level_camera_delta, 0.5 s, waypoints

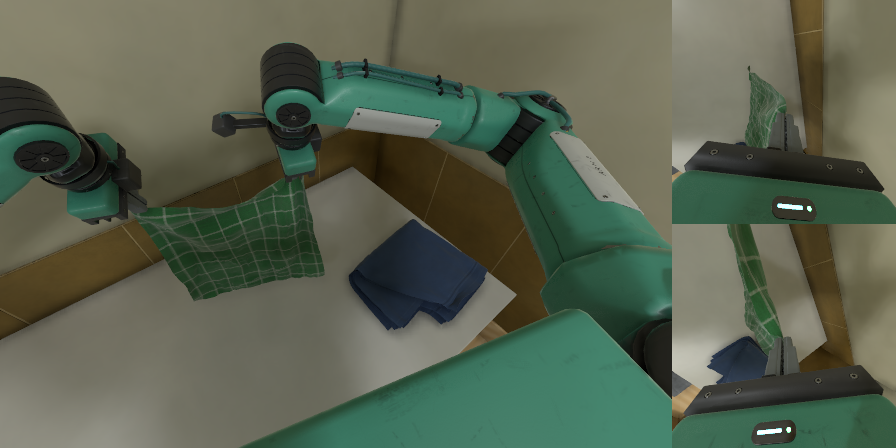R -83 347 432, -14 91 38, -32 -41 86, 2. L -329 347 345, -10 91 40, -23 -41 88, 1. Base. Head -20 49. Camera 1545, 0 75 66, 100 0 0

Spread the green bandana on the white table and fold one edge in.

R502501503500500500501 L502501503500500500502 B473513537 E500500
